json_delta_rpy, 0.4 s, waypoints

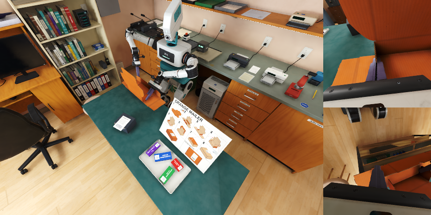R 419 -146 38, 24 30 -92, 31 88 37, 0. L 562 137 20, 80 -2 -59, -2 -100 0, 2. Base. Camera 1071 855 920, -45 -46 -77, -70 72 -2

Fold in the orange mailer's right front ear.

{"right": {"position": {"x": 5.5, "y": 0.3, "z": -0.4}, "rotation": {"roll": -0.4, "pitch": 0.1, "yaw": -0.5}}, "left": {"position": {"x": 0.2, "y": 1.6, "z": -6.2}, "rotation": {"roll": 0.3, "pitch": -0.3, "yaw": 0.3}, "grip": 0.00}, "base": {"forward": 0.7, "left": 0.0, "turn_left": 0.0}}
